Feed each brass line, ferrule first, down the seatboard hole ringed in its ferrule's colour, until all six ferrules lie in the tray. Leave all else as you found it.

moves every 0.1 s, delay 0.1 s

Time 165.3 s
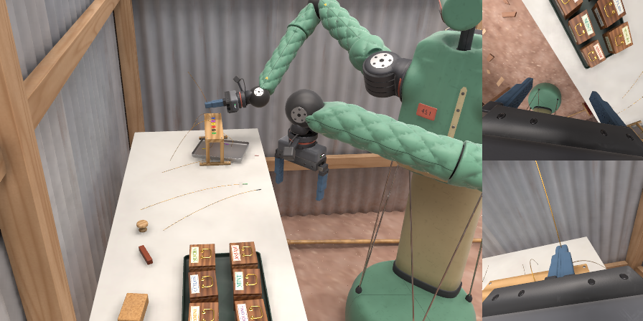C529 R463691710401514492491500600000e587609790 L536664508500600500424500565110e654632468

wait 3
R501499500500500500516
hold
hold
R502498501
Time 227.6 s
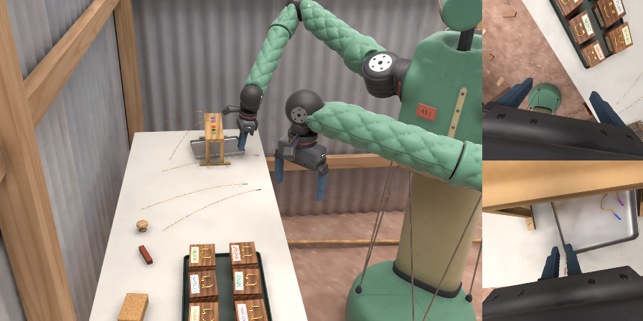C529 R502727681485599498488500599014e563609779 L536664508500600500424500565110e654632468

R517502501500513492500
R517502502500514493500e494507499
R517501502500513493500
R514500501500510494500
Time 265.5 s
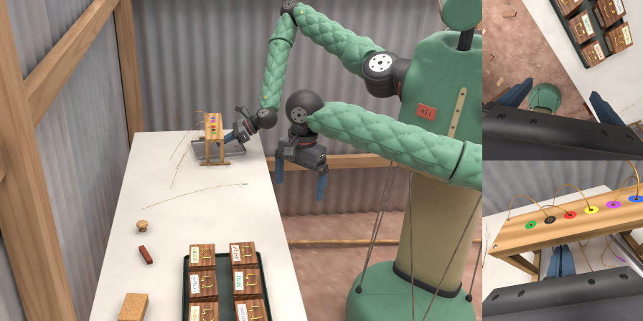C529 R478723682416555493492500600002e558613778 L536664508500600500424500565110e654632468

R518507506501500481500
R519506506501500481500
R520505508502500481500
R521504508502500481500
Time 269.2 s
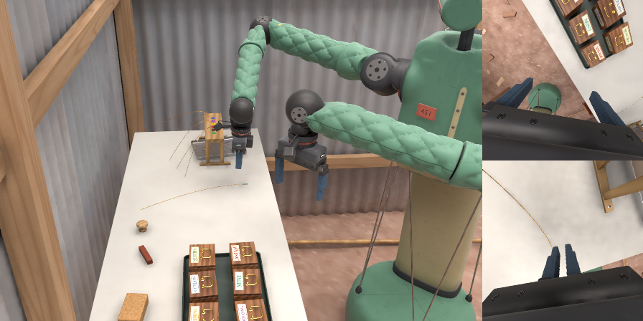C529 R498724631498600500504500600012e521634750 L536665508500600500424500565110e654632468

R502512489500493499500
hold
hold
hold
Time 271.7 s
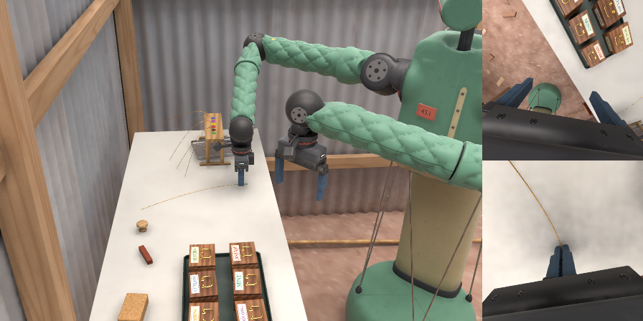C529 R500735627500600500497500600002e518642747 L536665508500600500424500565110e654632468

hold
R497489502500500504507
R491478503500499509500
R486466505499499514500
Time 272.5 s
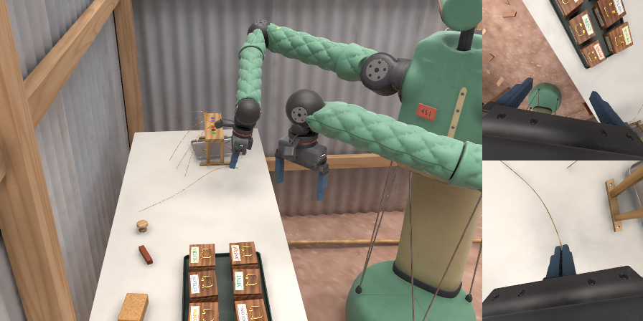C529 R490714631469595499496500600002e524628752 L536664508500600500424500565110e654632468

R476461513499499518500
R476463516500499519500
R475464517499500519500
R475466519499500519500
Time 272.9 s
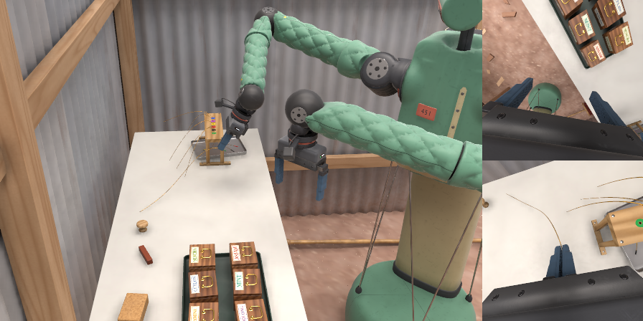C529 R477697638442582497495500600002e532616758 L536665508500600500424500565110e654632468

R474469520499499518500
R475471522499499518500
R478475524499499518500
R482479525499499519500
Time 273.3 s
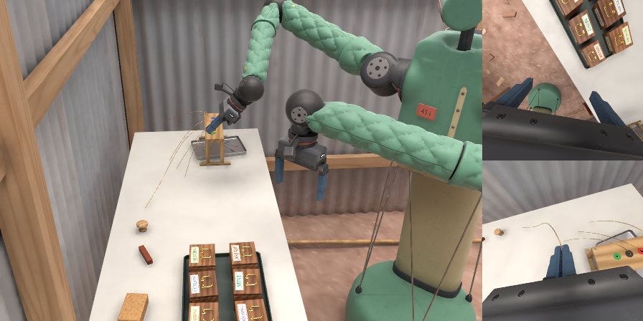C529 R468687646425566495494500600002e541604762 L536665508500600500424500565110e654632468

R487483526499500519500
R493489527498500518500
R500496530498499518500
R510505531499499518500
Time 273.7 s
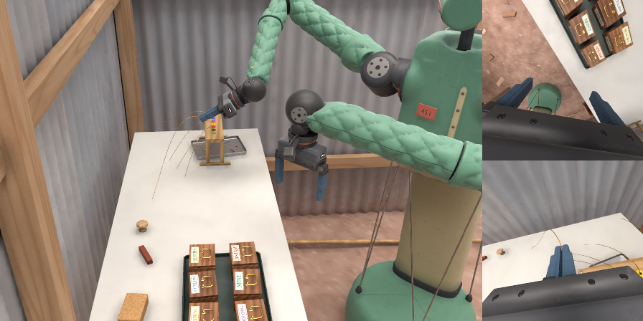C529 R464683658410544493493500600002e550598767 L536665508500600500424500565110e654632468

R518512532499500518500
R520520531499500517500
R519524527499500516500
R513523518499500512500
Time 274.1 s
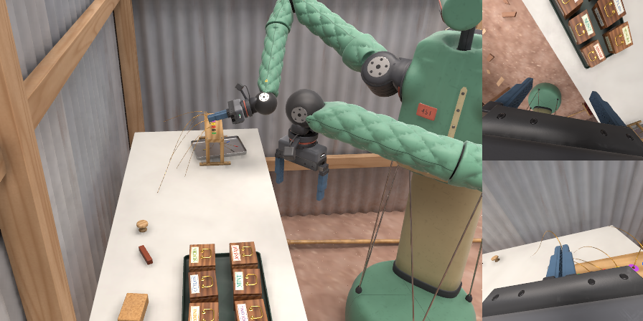C529 R472693672402518492492500600002e552599769 L536664508500600500424500565110e654632468

R508519510499500507500
R503510504500500503500
R502503502
hold
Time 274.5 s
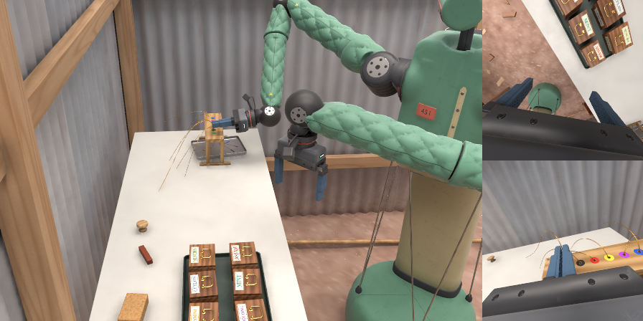C529 R473697674401514492492500600002e549603768 L536665508500600500424500565110e654632468

hold
hold
hold
R501498499
hold
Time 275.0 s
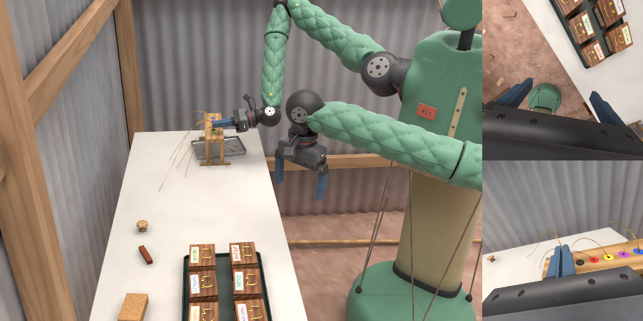C529 R473697674401514492492500600002e549603768 L536665508500600500424500565110e654632468

hold
hold
R501502500
R501506500
R502507501
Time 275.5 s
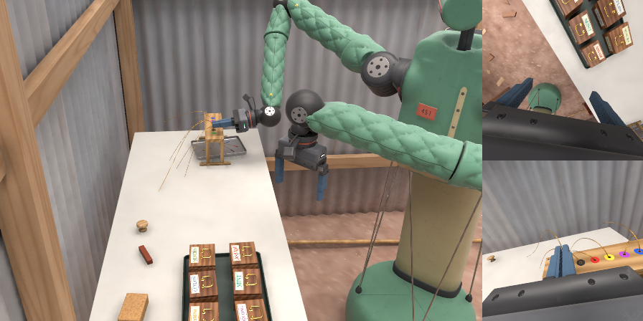C529 R473698673401514492492500600002e548604768 L536664508500600500424500565110e654632468

R502505501
R502504501
R502505500
R501505500
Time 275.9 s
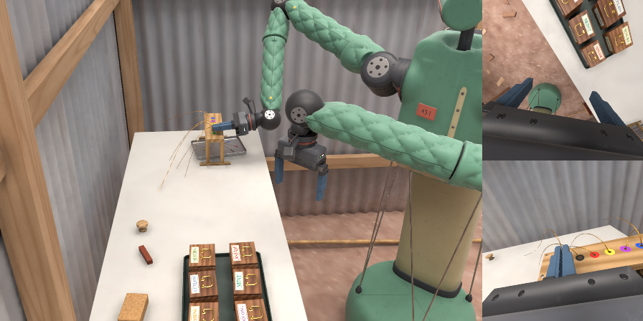C529 R473701674401514492492500600002e546606767 L536665508500600500424500565110e654632468

R501505500
hold
R501500500500500500507
hold
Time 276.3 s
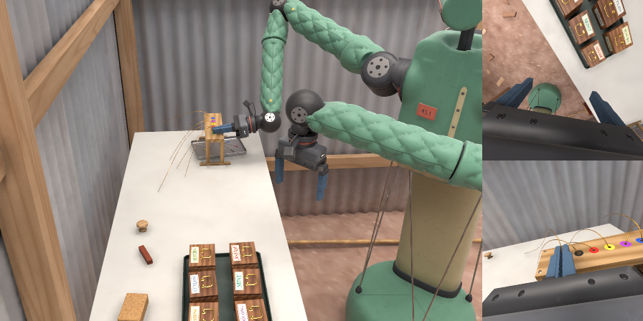C529 R473703674401514492492500600002e545607767 L536665508500600500424500565110e654632468

hold
hold
hold
R501498500500500500510
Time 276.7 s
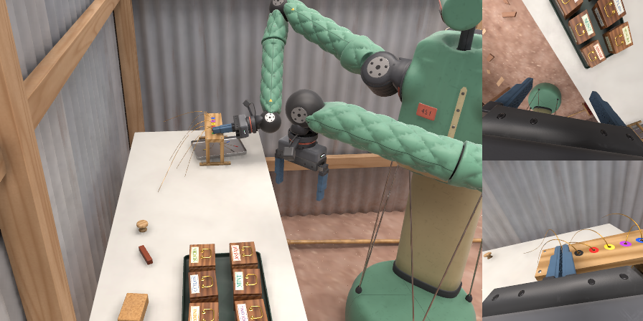C529 R473703674401514492492500600002e545607767 L536665508500600500424500565110e654632468

hold
R499496500
R491490499
R484484499
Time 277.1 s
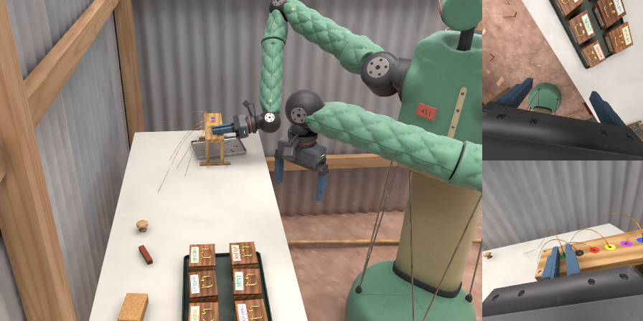C529 R471702673401514492492500600012e545607767 L536665508500600500424500565110e654632468

R482482499
R486485498
R493491499
hold
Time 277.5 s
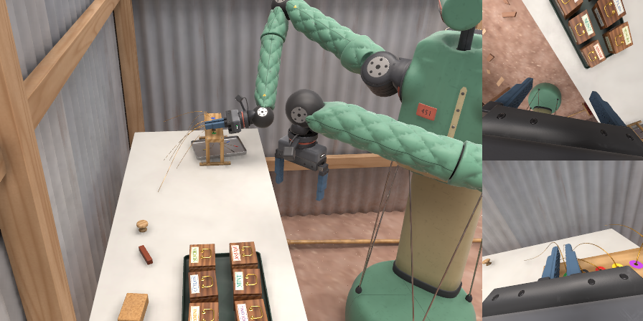C529 R465697673401514492492500600012e547605768 L536664508500600500424500565110e654632468

hold
R501498501500500500497
hold
hold
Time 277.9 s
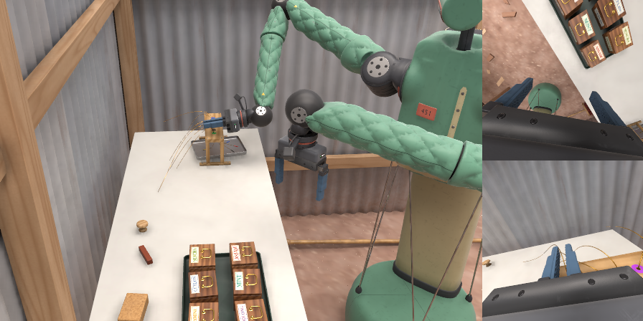C529 R464697673401514492492500600011e547605768 L536665508500600500424500565110e654632468

R502498500500500501497
hold
R502498500500500500497
hold
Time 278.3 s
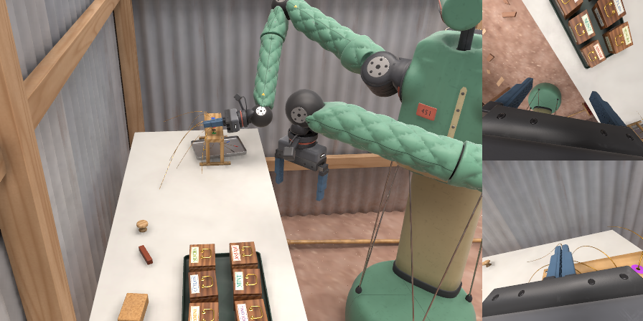C529 R464697673401514492492500600000e547605768 L536665508500600500424500565110e654632468

hold
R502500500
R506506501
R510512501
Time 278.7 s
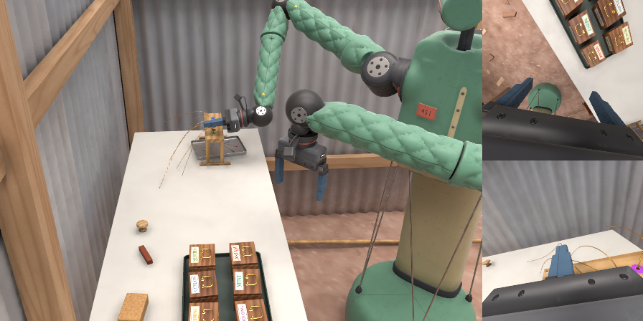C529 R465697673401514492492500600000e547606768 L536664508500600500424500565110e654632468

R512514501
R511512501500500500512
R507506501
hold
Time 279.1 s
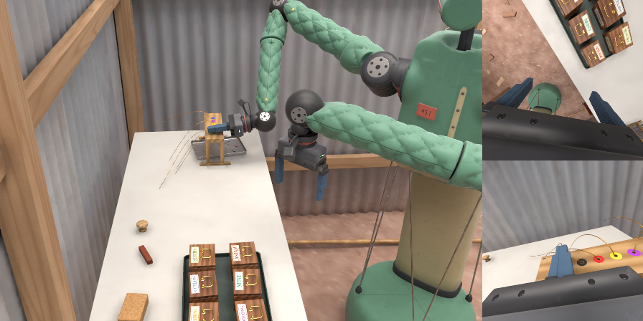C529 R469703673401514492492500600000e544608767 L536665508500600500424500565110e654632468

hold
hold
hold
hold
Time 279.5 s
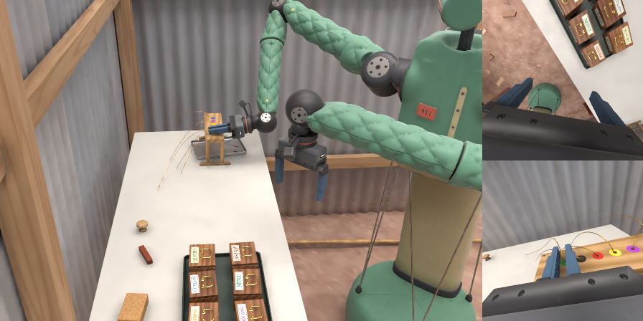C529 R469703673401514492492500600012e544608767 L536665508500600500424500565110e654632468

hold
hold
R502498501
hold
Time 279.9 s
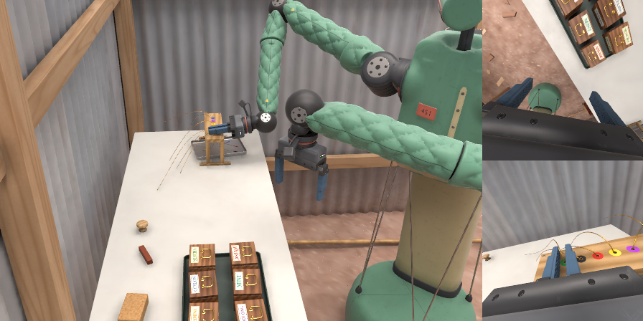C529 R469703673401514492492500600012e545608767 L536665508500600500424500565110e654632468

hold
hold
hold
R519498502500500500504
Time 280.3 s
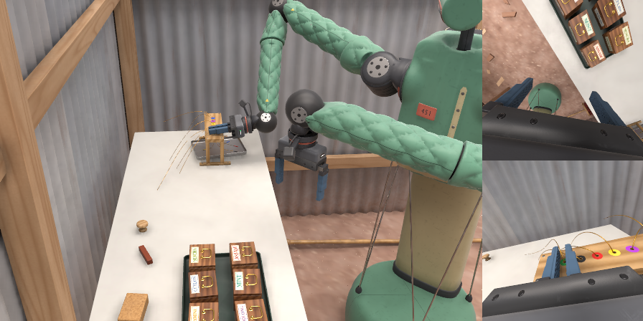C529 R469703673401514492492500600012e545608767 L536665508500600500424500565110e654632468

R535497504
R537496504
R531497503500499501500
R522500502499498503500
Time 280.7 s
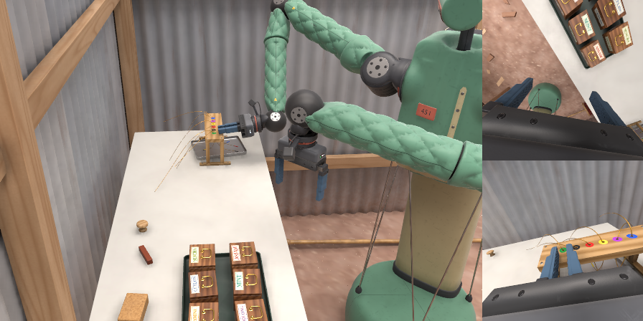C529 R481703675401514492492500600016e547605768 L536664508500600500424500565110e654632468

R516504502499497505500
R512512501499497501500
R510519501500498495500
R506521500501500489500
